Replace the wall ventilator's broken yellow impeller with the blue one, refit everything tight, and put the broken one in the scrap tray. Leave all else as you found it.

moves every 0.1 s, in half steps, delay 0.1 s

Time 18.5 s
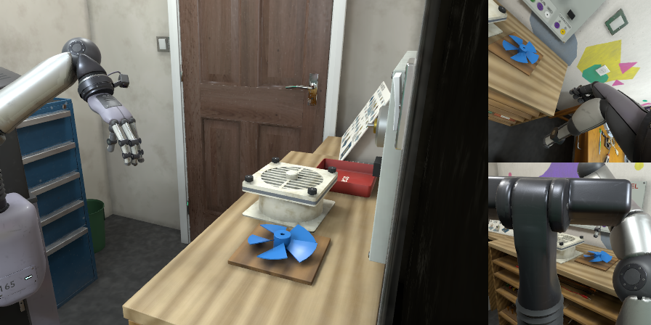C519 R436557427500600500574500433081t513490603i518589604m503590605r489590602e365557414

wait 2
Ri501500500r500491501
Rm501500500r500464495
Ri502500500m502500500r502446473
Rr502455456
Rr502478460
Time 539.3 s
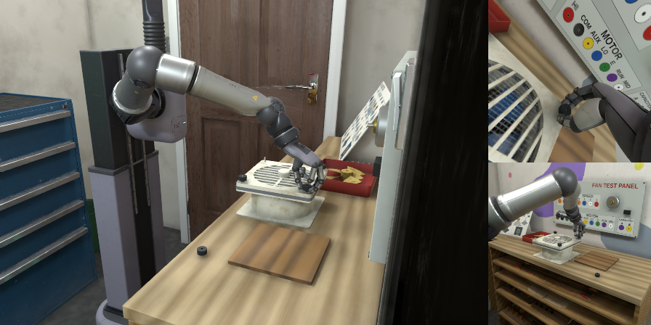C519 R533590465499600501580501440015t512526604i520553605m505553605r491535548e446517470

R499496502498624499500
R499496502498624499500e584512565
R499496502498624499500
R499496502498624499500
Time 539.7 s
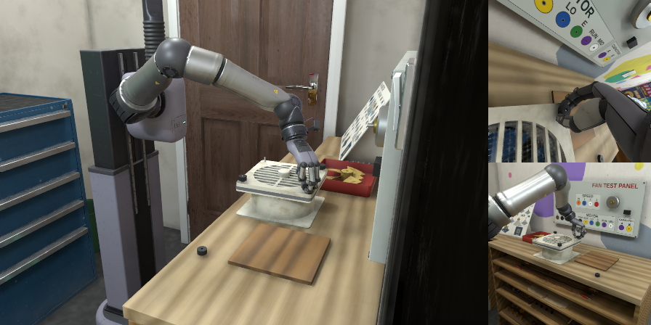C519 R533590465500600501515501401015t513525604i520552605m505553605r491536547e461518481

R499496502498622499500
R499496502498620501500e573580558
R499496502500606500500
R498496501500590500500
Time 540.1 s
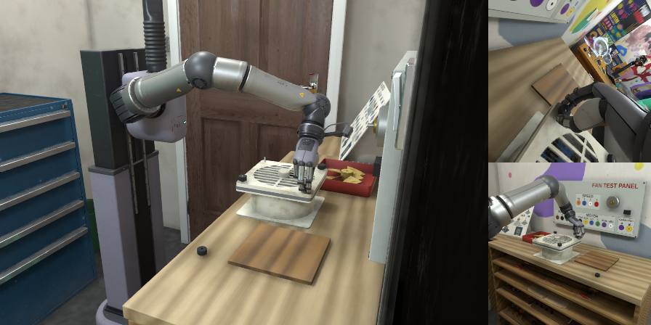C519 R533590465500600500443500418015t512525604i520552605m505553605r491536547e474530491

R497496503500562500500
R497496503500534500500
hold
hold
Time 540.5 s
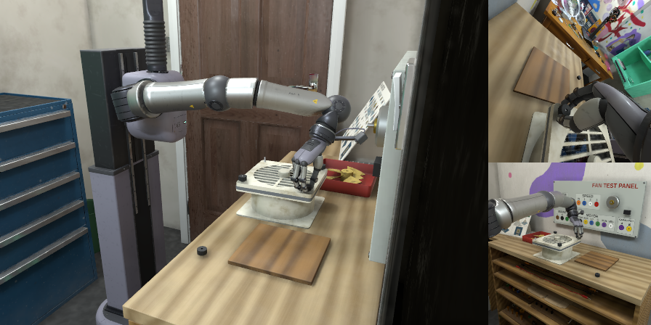C519 R533590465500600501418500443015t512525604i520552605m505553605r491536547e479540497

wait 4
R498494501
hold
hold
R497494503498490499500t502509498i499496499m500496499
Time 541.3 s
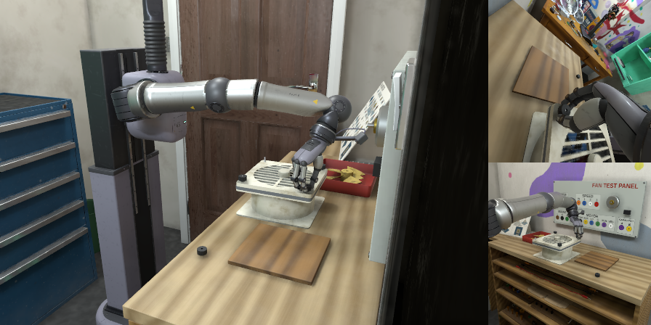C519 R533590465500600501418500443015t512525604i520552605m505553605r491536547e479540497

R497494503498476499500t501503500i500499500m500499500
R498494501500448500500t500499500i500501500m500501500
R498496501500422500500t500498500i500502500m500502500e453422454
R498496501500396500500t500497499i500503499m500503499
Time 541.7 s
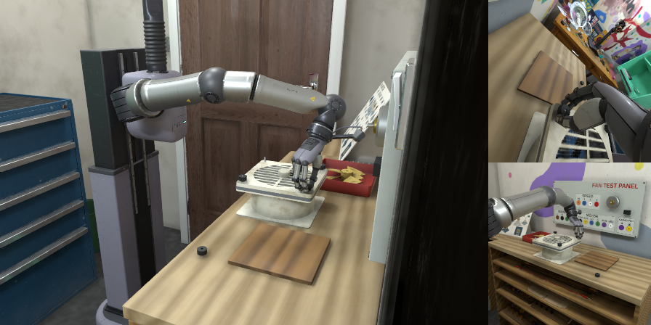C519 R533589465500600500436500423019t513522604i520554605m505554605r491536547e474529492

R497498503500380500500i500503500m500503500
R496498505502372501500t500498500m500503500e418434438
R496500505502370501500
R498500506502370501500i500502500e410472429
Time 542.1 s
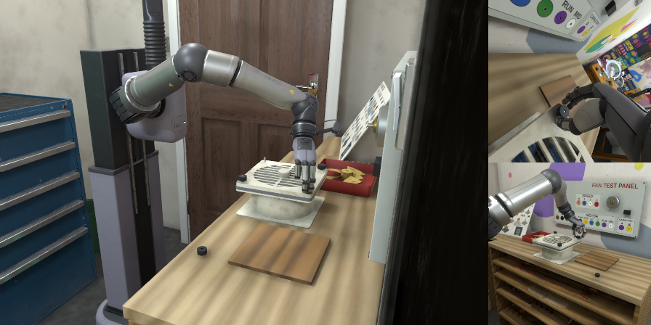C519 R533589465500600500508500400025t513520604i520557605m505557605r491536547e460517481

R498500506500370500500m500501500r500499504
R498498506500368500500i500502500m500501500r500499505e412510428
R498498506500370500500m500501500r500500506
R499498504501378498500r500499505
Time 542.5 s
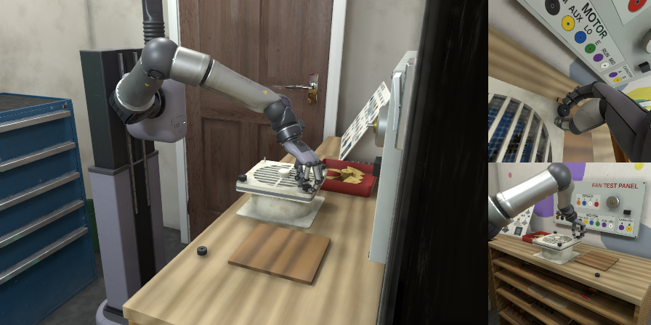C519 R532589465499600500578501437026t513520604i520559605m505558605r491535551e445517469

R499498502501390498500r500499504e448552448
R500498500501398498500
R500498500500402500500
R500498500500400500500
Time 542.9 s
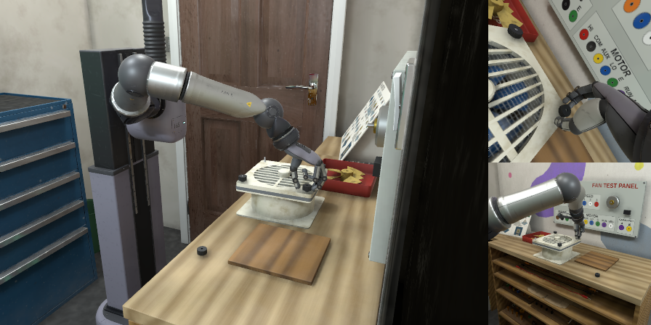C519 R532589465499600501600501498027t513520604i520559605m505559605r491534555e437527461

R500498500500396500500
R500498500501388498500
R499498502501378498500
R501498504501376498500
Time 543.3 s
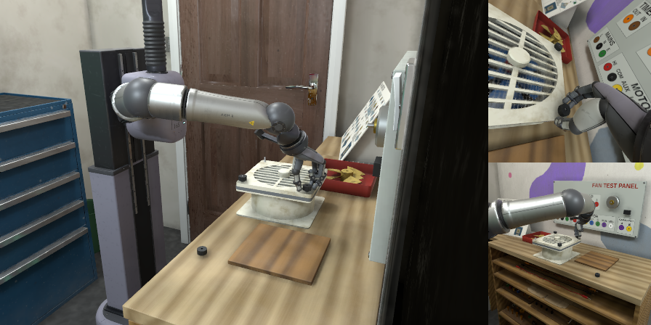C519 R532589465499600500579501561027t513520604i520559605m505559605r491534555e444538460

R500498506501384498500
R500498506501406498500
R499498504501444498500
R498498501500476500500
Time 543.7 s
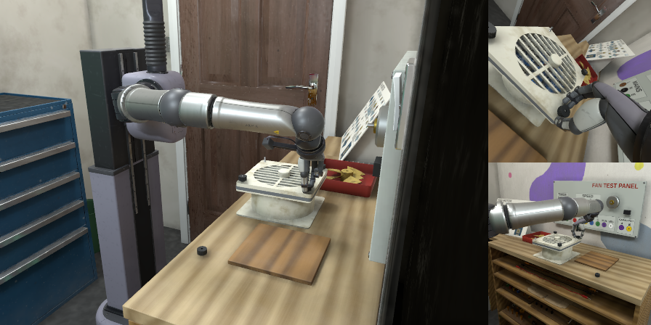C519 R533589465500600500531500595027t513520604i520559605m505559605r491534555e460543470

hold
hold
hold
Rt500504500i500495500m500495500
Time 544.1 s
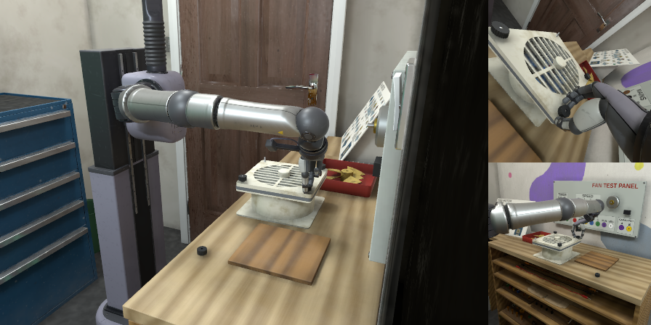C519 R533589465500600500529500596027t513520604i520559605m505559605r491534555e462544471

R499498502500502500500
Rt500504500i500495500m500495500
R498498501498510499500t500504500i500495500m500495500
R499498502498540499500t500501500m499500500e447492458
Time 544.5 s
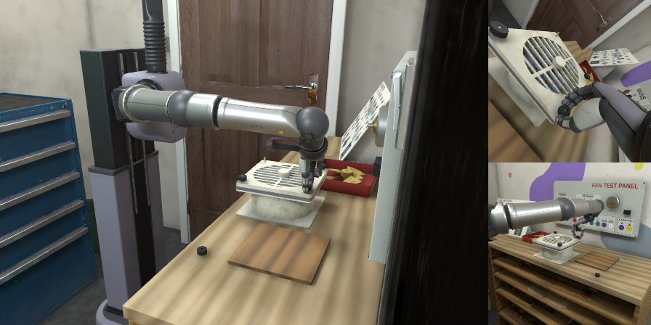C519 R533589465500600500531500595018t513523604i520553605m505554605r491534555e461543470

R498498501498576499500t500504499i499498499m500498499
R498496501500604500500t501510497i499497498m500496497r500500498
R498496501501616498500t502513496i498495498m500493497
R499496504501618498500i499494498r500500497e417458469
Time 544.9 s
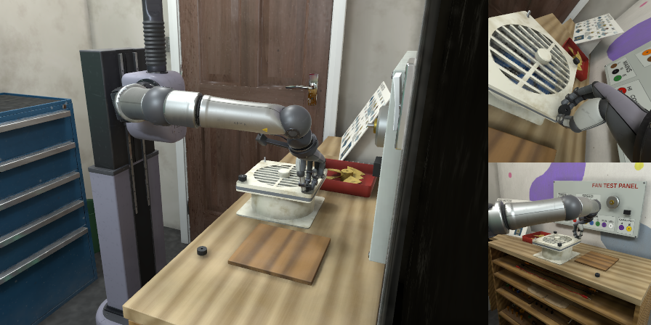C519 R533590465498600499576502565015t512526604i520553605m505554605r491534554e445539461

R499496504501614496500i499493498m499492497
R499496504501604496500t501510497i499492498r500500498
R499496504501596498500r500500498
R499496504501594498500m500493498r500500498
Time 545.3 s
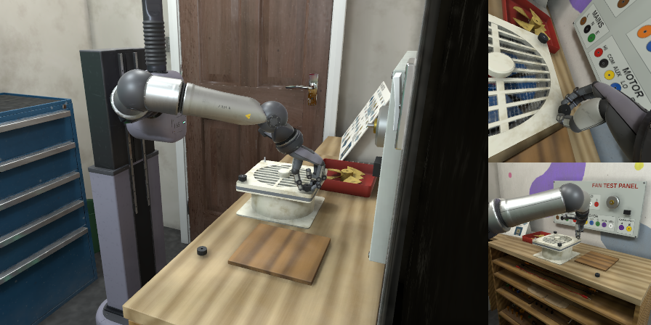C519 R533590465499600500600501504015t512526604i520552605m504553605r491534551e438528460

R499496502501594498500e524430540
R498496501500602500500t502511497r500501498
R498496501500612500500
R500496500498620499500e568464562
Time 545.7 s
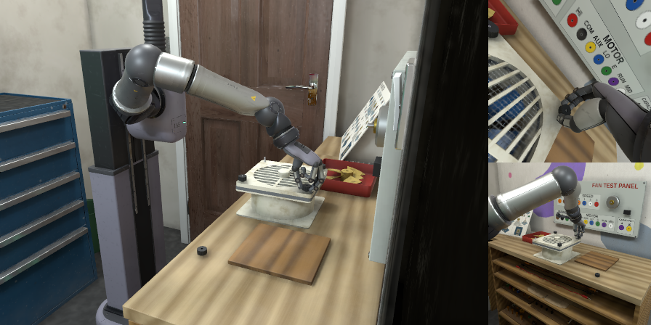C519 R532590465499600501584501446015t512526604i520552605m505554605r491535549e444516468

R500496500498624499500r500501498
R499496502498624499500
R499496502498624499500e583514567
R499496502498624499500
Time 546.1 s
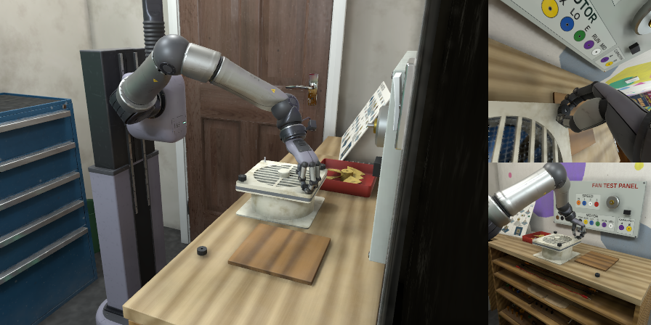C519 R533590465500600500523500403015t513525604i520552605m505552605r491536547e458515480

R497496503498624499500
R497496503500622500500e575564552
R499496504500618500500
R499496504500606500500
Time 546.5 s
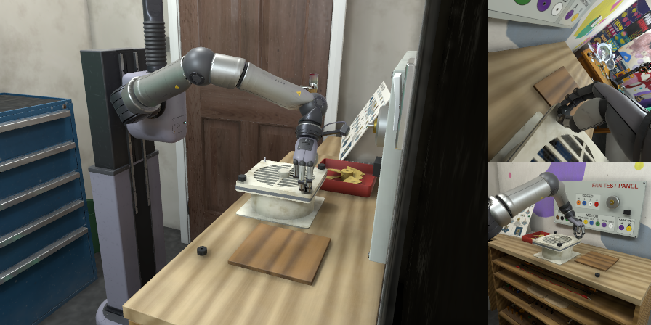C519 R533590465500600501449500414015t512525604i520551605m505552605r491536547e471525490

R499496504498590501500
R497496503500560500500
R497496503500530500500
R497496503
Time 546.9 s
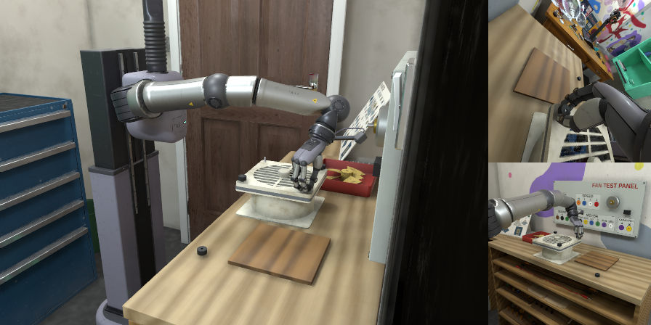C519 R533590465500600501418500443015t513525604i520552605m505553605r491536547e479539497

hold
hold
R499496504498488499500t500507498i499496499m500496498
R499496504498474499500t500501500i500499500m500499500
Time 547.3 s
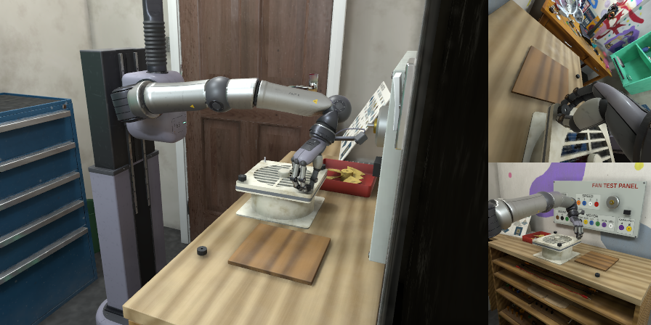C519 R533590465499600500418500442015t513525604i520552605m505552605r491536547e479538497

R499496502500446500500t500499500i500501500m500501500
R499496502500420500500t499497500i500502500m500502500e454418456
R498496501501394498500t499496500i500503500m500504500
R499496502501380498500t499496500i500503500m500504500
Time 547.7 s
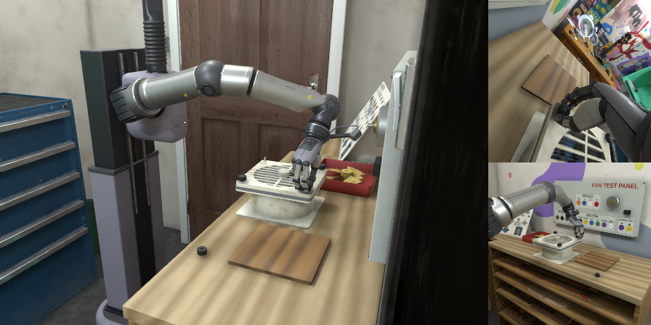C519 R533590465500600499450499413020t513522604i521555606m505555605r491536547e472525490

R499496502502372501500i500504500m500504500r500500501e417430440
R499498504502368501500r500499504
R499498504502368501500i499502500
R496498505500368500500r500499505e410486429
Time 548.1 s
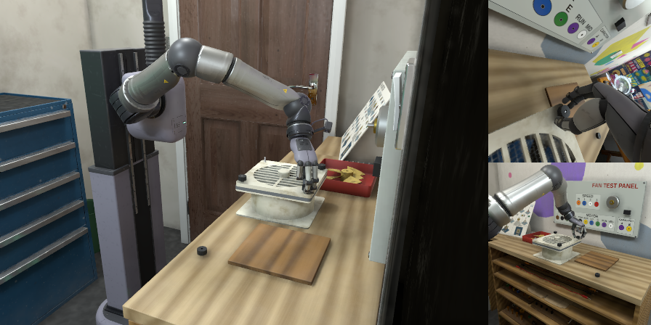C519 R533589465499600500528500404026t513520604i521559606m505559605r491535550e457514480

R496498505500370500500r500499504
R498498506501370498500r500499504
R499498502501380498500e431542435
R499498502501390498500
